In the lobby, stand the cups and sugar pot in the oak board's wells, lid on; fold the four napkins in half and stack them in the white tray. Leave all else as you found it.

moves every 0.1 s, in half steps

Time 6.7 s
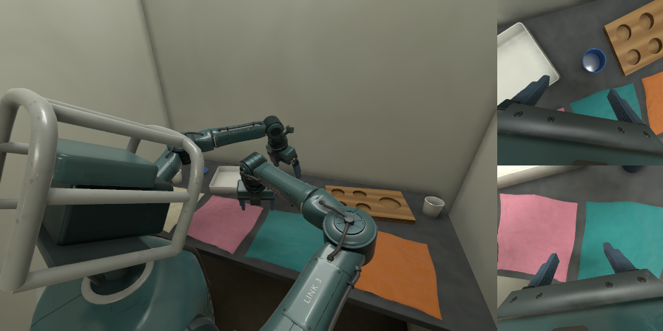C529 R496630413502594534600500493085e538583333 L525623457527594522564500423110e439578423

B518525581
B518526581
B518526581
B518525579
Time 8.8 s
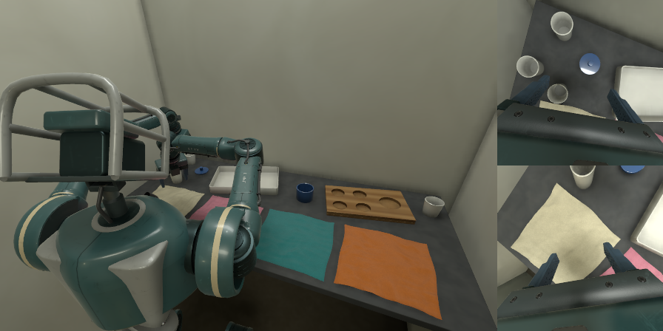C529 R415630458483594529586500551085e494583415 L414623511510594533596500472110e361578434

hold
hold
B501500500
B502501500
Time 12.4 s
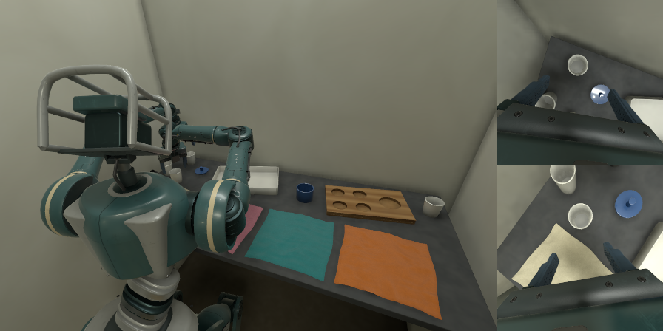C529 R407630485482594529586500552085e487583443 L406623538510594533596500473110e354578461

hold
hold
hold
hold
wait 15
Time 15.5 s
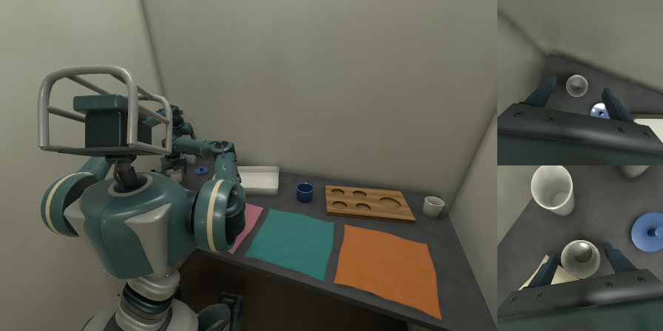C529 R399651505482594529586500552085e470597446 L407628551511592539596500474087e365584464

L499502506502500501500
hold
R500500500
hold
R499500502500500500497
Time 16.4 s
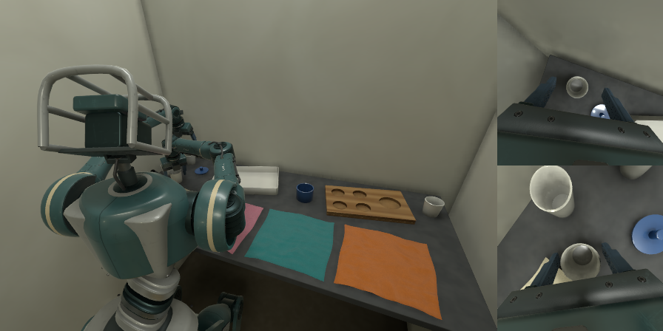C529 R398652506482594529586500552076e469598446 L407628552511591539596500474087e366585464

hold
R500500500500500500497
hold
R500500500500500500497
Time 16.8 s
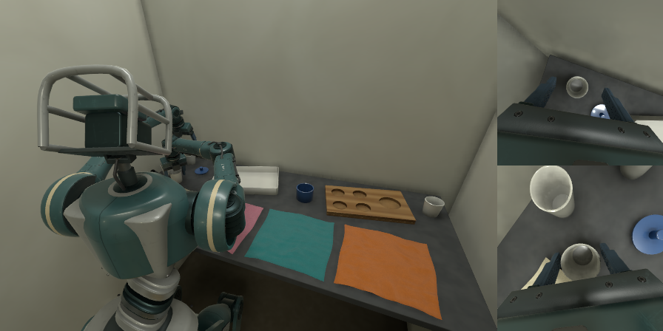C529 R398652506482594529586500551070e469598446 L407628552511591539596500474087e366585464

hold
R500500500500500500497
hold
R500500500500500500497
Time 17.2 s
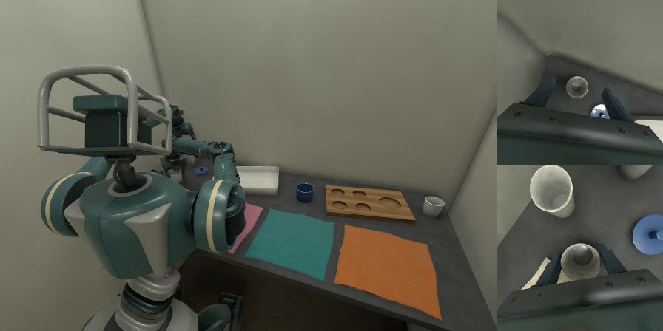C529 R398652505482594529586500552064e469598446 L407628552511591539596500474087e366585464

hold
R500500500500500500497
hold
R500500500500500500497
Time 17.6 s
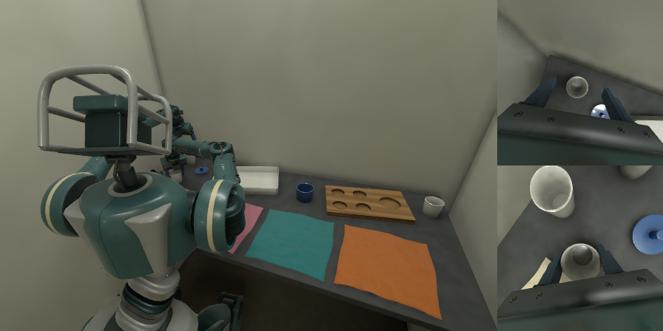C529 R398652506482594529586500551058e469598446 L407628552511591539596500474087e366585464

hold
R500500500500500500497
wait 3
R501492498 L500504500
R501482498 L500508500
R505466498 L500516500
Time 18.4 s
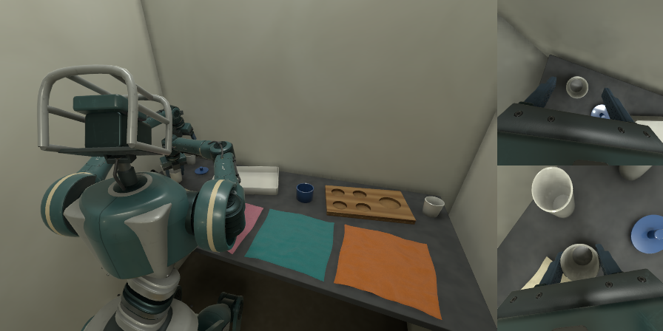C529 R398651505482594529586500551057e469597446 L407628552511591539596500474087e365585464

R511454496500502500500 L502522501
R525442493500506500500 L502526501
R541438492500508500500 L502528501
R557442494500510500500 L499528502
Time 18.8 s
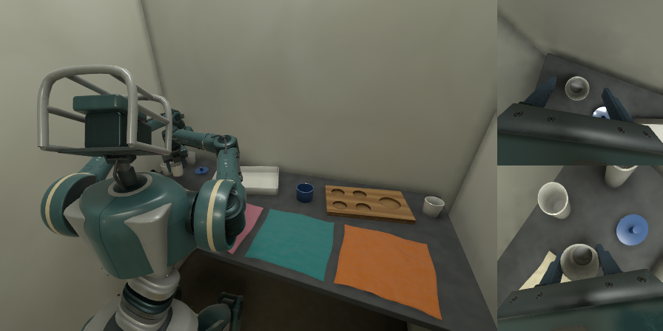C529 R403639504483594530587500549057e475591446 L407634552511591539596500474087e365588465

R567452496500512500500 L499528502
R575470504500514500500 L499526502
R578486510498516499500 L502524501
R583494514498518499500 L502522501
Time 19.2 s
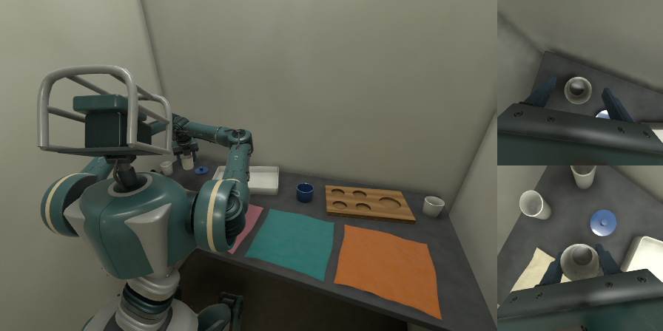C529 R419632504486594531592500539057e488586444 L407640552510591539597500474087e364590465

R583496514500516500500 L502522501e504502502
R582498516501516498500 L500520500
R582500516501516498500 L500518500
R584500517500518500500 L500518500
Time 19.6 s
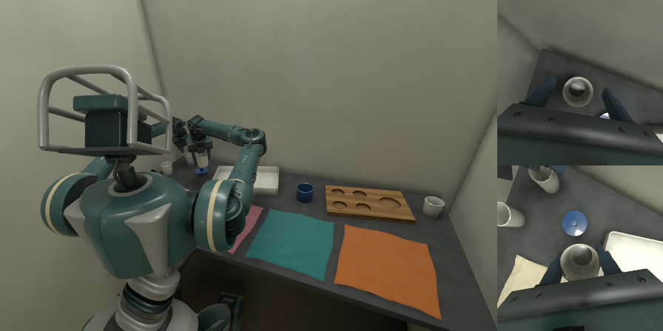C529 R434631507490594533596500529057e500586442 L407643552510591539596500474087e364591465

R584498517500518500500 L500516500
R585498515498516499500 L500516500
R583498514498516499500 L499516502
R582498516500516500500 L500516500
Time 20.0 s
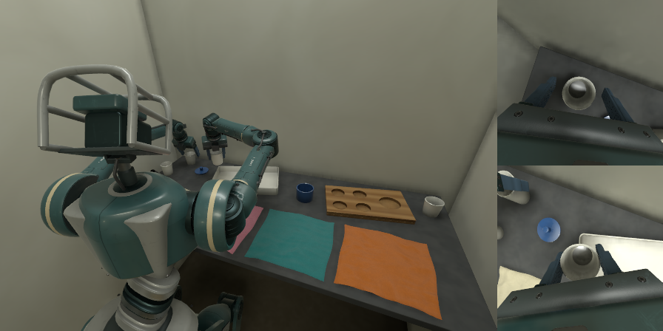C529 R454631510494594533599500516057e509586438 L407647552510591539597500474087e364593466

R582498516501518498500 L502514501
R582498516501518498500 L500514500
R582498516500516500500 L500516500
R581500514500516500500 L500514500
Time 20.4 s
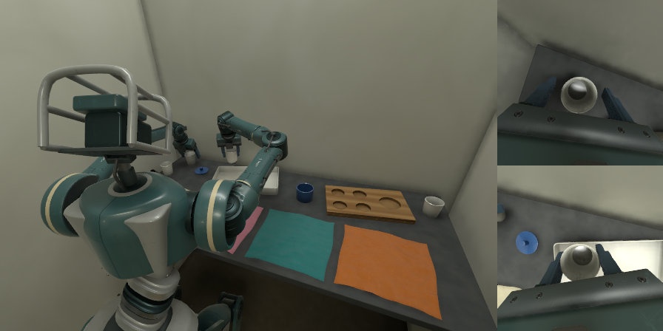C529 R472630514499594534600500503057e517587435 L407651552510591539596500474087e364595466

R573500512500514500500 L500512500
R552498510500510500500 L500508500
R533498505500506500500 L500508500
R516498503
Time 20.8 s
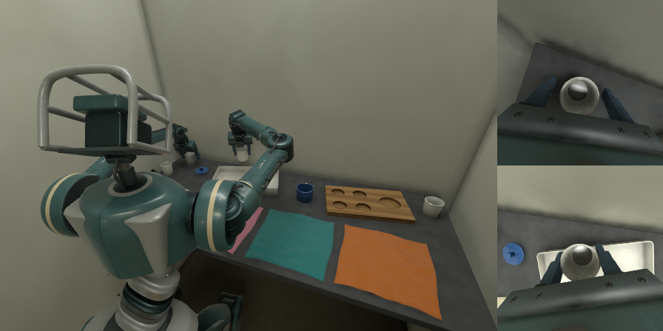C529 R484630516501594534600500496057e520588433 L407653552510591539596500474087e364596466

hold
hold
hold
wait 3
R497498501
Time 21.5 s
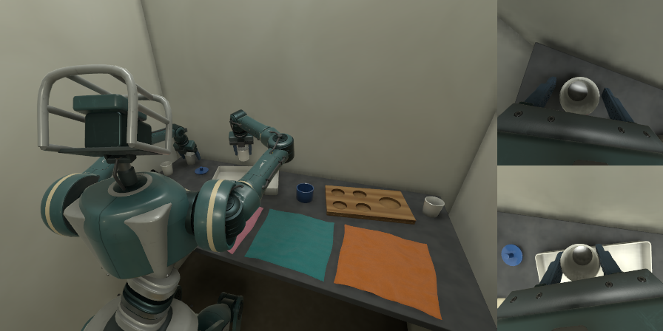C529 R485630516501594534600500495057e521588432 L407653552510591539596500474087e364596466

hold
hold
hold
L500500500500500500497
hold
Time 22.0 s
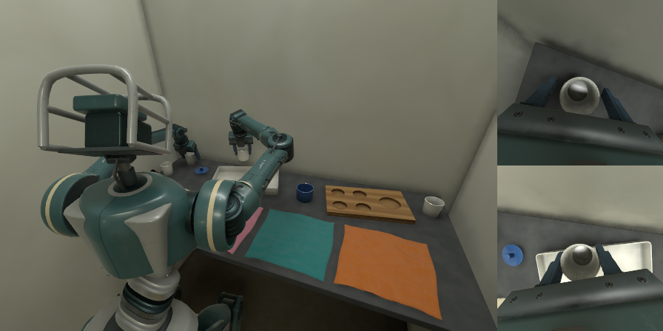C529 R484630516501594534600500495057e520587433 L407653552510591539596500474084e364596466

hold
L500500500500500500497
hold
L500500500500500500497
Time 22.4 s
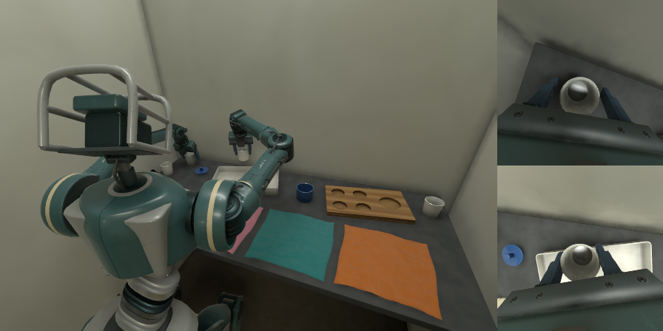C529 R484630516501594534600500495057e520587433 L407653553510591539596500474078e364596466

hold
L500500500500500500497
hold
L500500500500500500497
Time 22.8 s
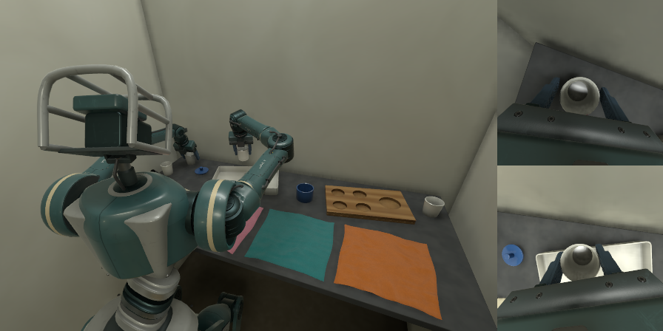C529 R484630516501594534600500495057e520587433 L407653553510591539596500474072e364596466

hold
L500500500500500500497
hold
L500500500500500500497
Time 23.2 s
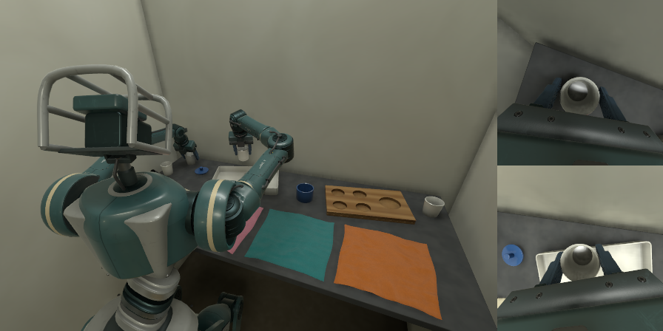C529 R484630516501594534600500495057e520587433 L407653553510591539596500474066e365596466

hold
L500500500500500500497
hold
L500500500500500500497
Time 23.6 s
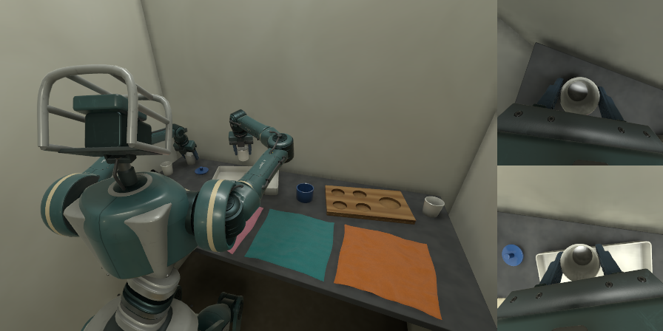C529 R484630516501594534600500495057e520587433 L407653553510591539596500474060e365596466

hold
L500500500500500500497
hold
L500500500500500500497
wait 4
L501492498
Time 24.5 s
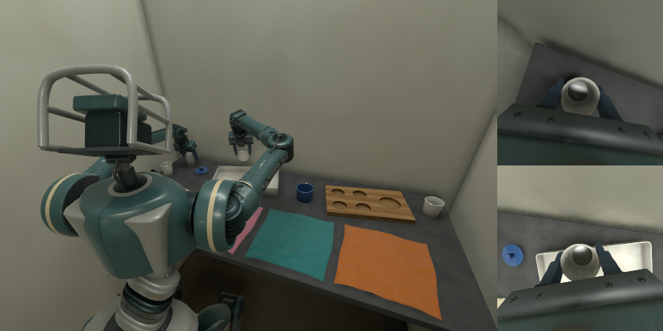C529 R484630516501594534600500495057e520587433 L407653553510591539596500474057e365596466

L501484498
L499468497
L500458496
L506452487
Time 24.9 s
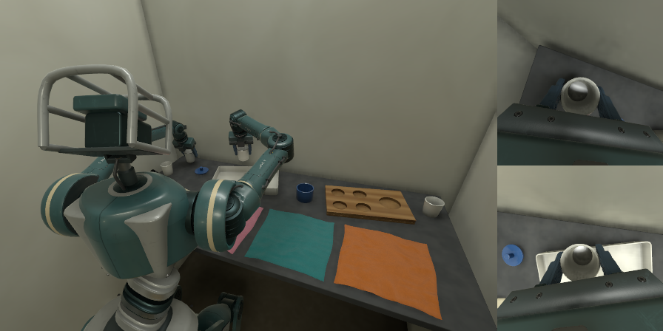C529 R484630516501594534600500495057e520587433 L407647552510591539596500474057e364593466

L514456478500504500500
L523458467500506500500
L530464456500506500500e480462491
L532466451500508500500
